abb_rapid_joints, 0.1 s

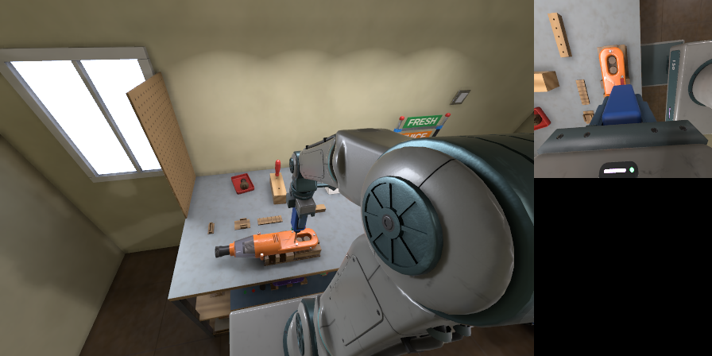R joints 8 -7 2 133 -2 54 -93, 355 -34 1038, -1 -4 -100, -100 1 1, 42. Torso joints 507. Base. Head -10 40. Camera 8 136 1528, 75 -13 -65, -17 -99 0
MoveAbsJ [7.6,-6.7,2.4,133.2,-2.3,53.8,-93.2], vmax, fine, tool0;
g_MoveTo 41.9;
Set_torso [507.0];
Set_base [0.0,0.0,0.0];
Set_head [-9.8,40.2];

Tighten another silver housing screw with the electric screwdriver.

MoveAbsJ [7.5,-6.8,2.5,133.1,-2.4,54.0,-93.1], vmax, fine, tool0;
g_MoveTo 31.9;
Set_head [-9.9,40.1];
